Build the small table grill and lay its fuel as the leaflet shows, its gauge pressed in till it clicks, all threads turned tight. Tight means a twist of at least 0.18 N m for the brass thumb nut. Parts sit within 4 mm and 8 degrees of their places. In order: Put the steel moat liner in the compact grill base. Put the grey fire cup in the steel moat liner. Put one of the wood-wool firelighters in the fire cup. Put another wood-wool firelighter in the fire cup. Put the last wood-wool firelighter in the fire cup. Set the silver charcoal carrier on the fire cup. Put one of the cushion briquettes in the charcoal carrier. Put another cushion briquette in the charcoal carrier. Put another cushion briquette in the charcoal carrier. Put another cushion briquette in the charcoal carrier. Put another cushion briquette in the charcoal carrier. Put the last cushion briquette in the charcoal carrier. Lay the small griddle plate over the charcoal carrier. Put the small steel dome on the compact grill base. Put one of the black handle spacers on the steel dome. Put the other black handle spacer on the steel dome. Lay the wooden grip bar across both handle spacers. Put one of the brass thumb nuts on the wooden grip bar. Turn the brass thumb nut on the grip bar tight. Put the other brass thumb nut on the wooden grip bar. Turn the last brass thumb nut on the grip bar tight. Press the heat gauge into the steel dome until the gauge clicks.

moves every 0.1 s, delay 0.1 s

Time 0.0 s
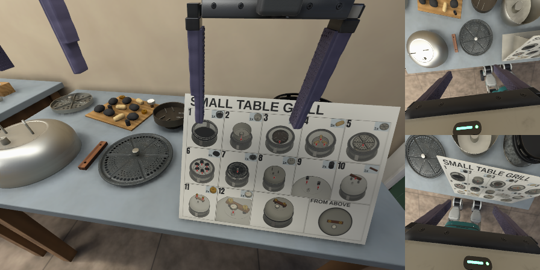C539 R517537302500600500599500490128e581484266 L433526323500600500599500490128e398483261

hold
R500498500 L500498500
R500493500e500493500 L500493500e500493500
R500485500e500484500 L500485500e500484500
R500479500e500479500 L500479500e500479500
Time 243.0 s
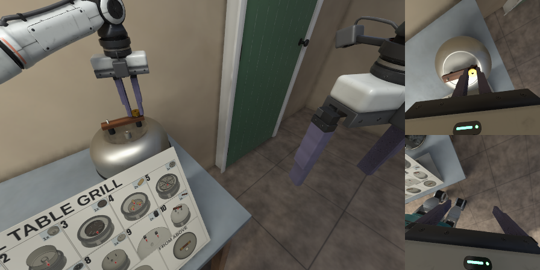C539 R558563297500600500599500516128e618505254 L448574364500600500598500520023e413524300

L499501500500554500500e500500500
L499501500500554500500
L499501500500555500500
L498501500500555500500
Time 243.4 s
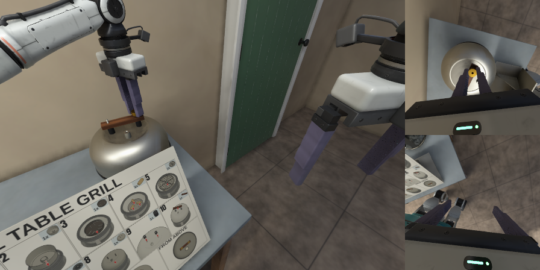C539 R558563297500600500599500516128e618505254 L448574364500600500581500442023e413524300

L498501500500555500500e499499500
L498501500500555500500
L498501500500554500500
L498501501500554500500
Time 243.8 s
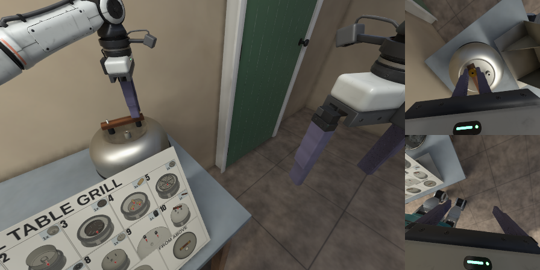C539 R558563297500600500599500516128e618505254 L448574364500600500523500403023e413524300

L498501501500555500500e500499500
L499501501500555500500
L499501501500555500500
L499500501500555500500
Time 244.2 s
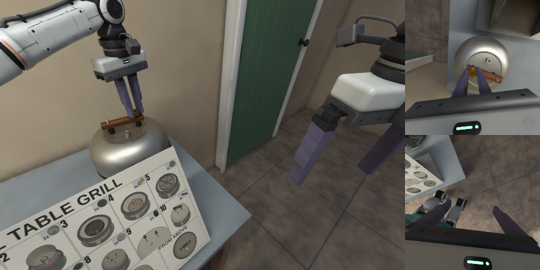C539 R558563297500600500599500516128e618505254 L448574364500600500436500423023e413525300

L499500501500555500500e500499500
L499500501500554500500
L500500501500554500500
L500500501500551500511
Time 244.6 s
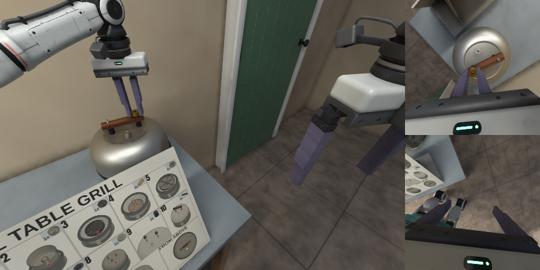C539 R558563297500600500599500516128e618505254 L448574364500600500400500494023e413525300

L500500500500533500500
hold
hold
hold
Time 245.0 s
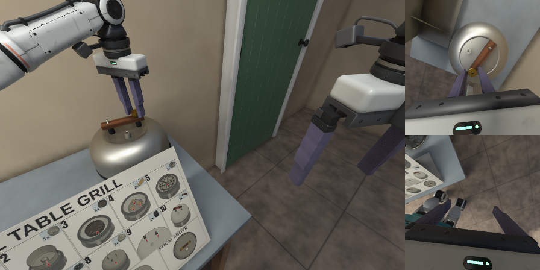C539 R558563297500600500599500516128e619505254 L448574364500600500405500533034e413526301

hold
L500500500500478500500e500496499
L500500500500457500500
L500500500500448500500
L500500500500448500500
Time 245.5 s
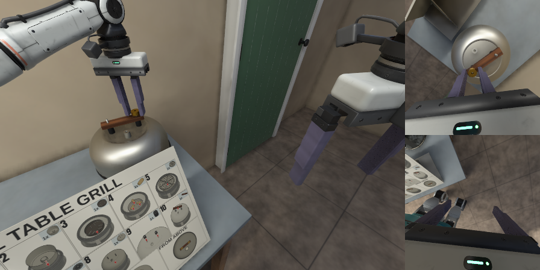C539 R558563297500600500599500516128e618505254 L448574364500600500400500502034e413525300

L500500501500448500500e500497499
L500500500500447500500
L500500500500447500500
L500501500500448500500
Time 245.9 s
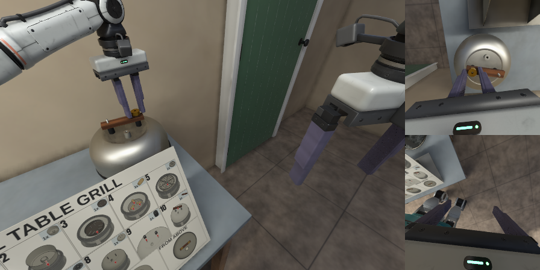C539 R558563297500600500599500516128e618505254 L448574364500600500436500424034e413525300

L500500500500448500500
L500500500500448500500e500497500
L500500500500448500500
L500500500500447500500
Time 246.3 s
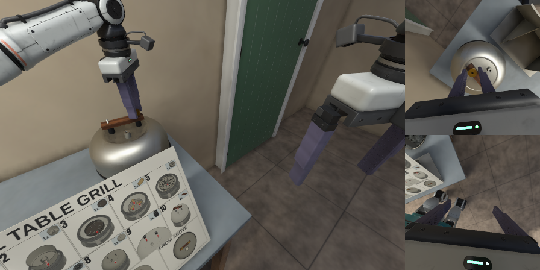C539 R558563297500600500599500516128e618505254 L448574365500600500508500400034e413525300

L500500499500447500500
L500500500499448500500e502498500
L500500500499448500500
L500500500500448500500
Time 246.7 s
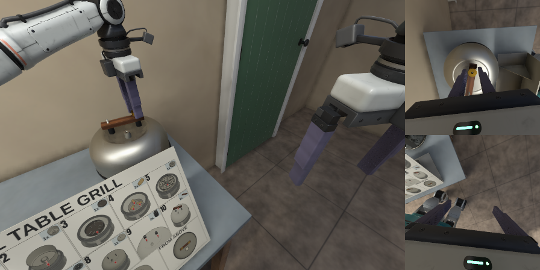C539 R558563297500600500599500516128e619505254 L448574365500600500576500435034e413525300

L500500500500448500500e499498499
L500500500500447500500
L500499500500447500500
L500501500500448500500
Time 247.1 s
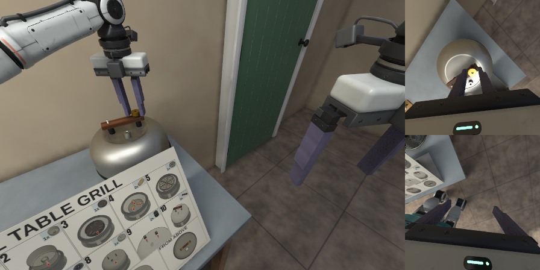C539 R558563297500600500599500516128e619505254 L448574364500600500600500509034e413524300

L500500500500448500500e500497499
L500500500500448500500
L500499500500448500500
L500500500500448500500
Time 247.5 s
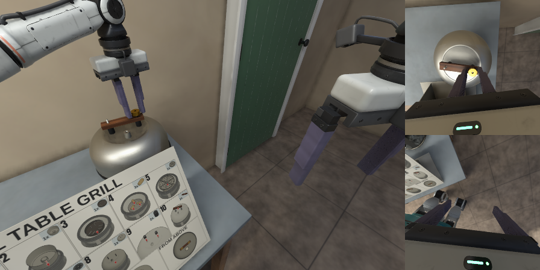C539 R558563297500600500599500516128e618505254 L448574364500600500565500576034e413523300

L500500500500447500500e500496499
L500500500500447500500
L500500500501448500500
L500501500500452500500
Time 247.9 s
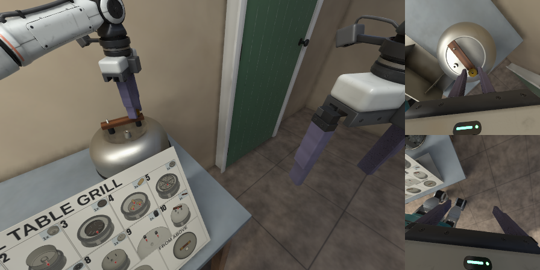C539 R558563297500600500599500516128e618505254 L448574364500600500492500600034e413523300

L500500500500469500500
hold
hold
L500500500500500500482
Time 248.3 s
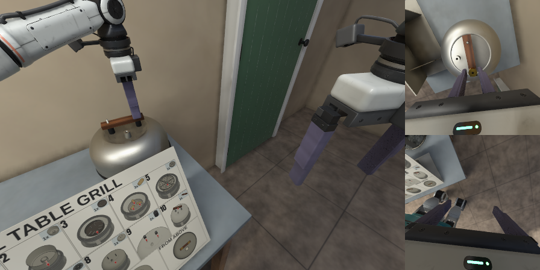C539 R558563297500600500599500516128e618505254 L448574364500600500456500590034e413523300

hold
hold
hold
hold
L500500500
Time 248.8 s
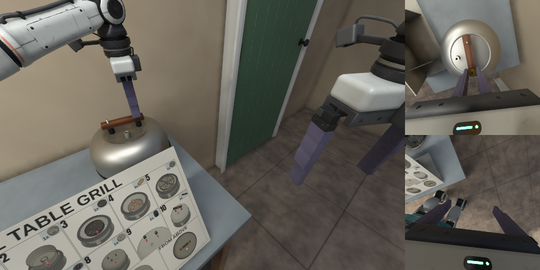C539 R558563297500600500599500516128e618505254 L448574364500600500456500590023e413523300

L500500500500504500500
L500500500500522500500
L500500500500541500490e499499499
L500500500500551500500
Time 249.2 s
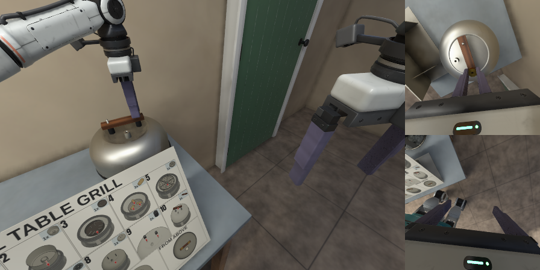C539 R558563297500600500599500516128e619505254 L448574364500600500477500597023e413523300

L500500500500552500500
L500500500500552500500
L500500500500553500500e500499500
L500500500500553500500
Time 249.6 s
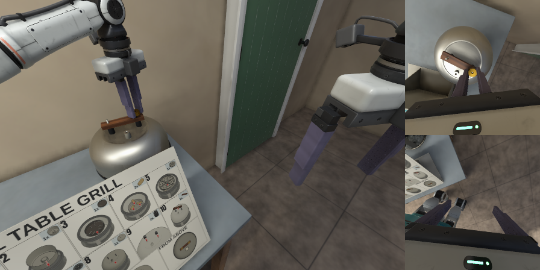C539 R558563297500600500599500516128e619505254 L448574364500600500552500585023e413524300

L500500500500552500500
L500500500500552500500
L500500500500553500500e500499500
L500500500500553500500
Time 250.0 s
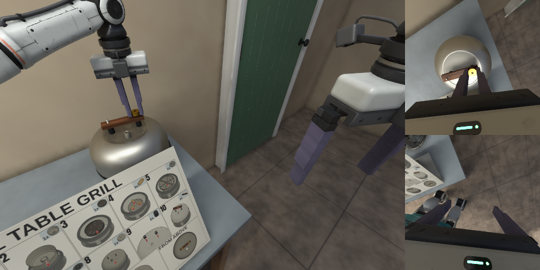C539 R558563297500600500599500516128e619505254 L448574364500600500597500523023e413524300

L500500500500552500500
L500500500500552500500
L500500500500553500500e501499501
L500500500500553500500
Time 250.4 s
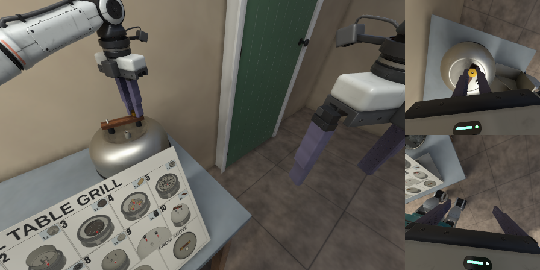C539 R558563297500600500599500516128e618505254 L448574364500600500585500448023e413525300

L500500500500552500500
L500500500500552500500
L500500500500553500500e501500501
L500500500500553500500
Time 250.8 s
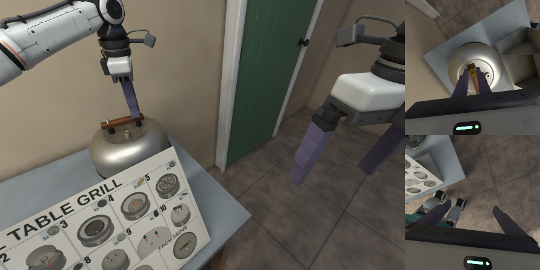C539 R558563297500600500599500516128e618505254 L448574364500600500523500403023e413525300

L500499500500552500500
L500499500500552500500e501498500
L500499500500553500500
L500499500500553500500
